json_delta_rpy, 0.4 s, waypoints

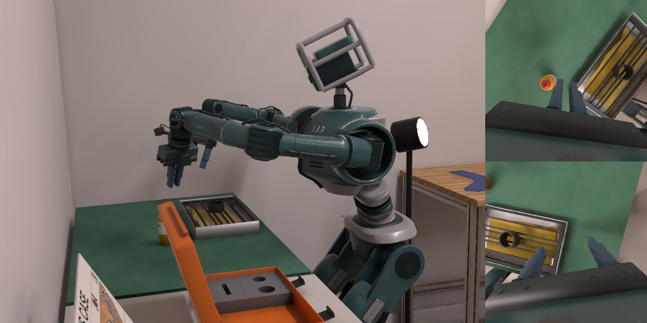R 430 -363 163, 37 17 -91, 43 -90 0, 80. L 547 -21 177, 15 -30 -94, -91 -42 0, 13. Base. Camera 729 1754 569, -21 -96 -19, -97 22 -4

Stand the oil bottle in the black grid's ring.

{"right": {"position": {"x": 0.1, "y": 0.1, "z": 0.0}}, "left": {"position": {"x": 32.3, "y": 33.2, "z": 6.8}, "grip": 0.60}, "base": {"forward": -0.1, "left": 0.1, "turn_left": 0.0}}
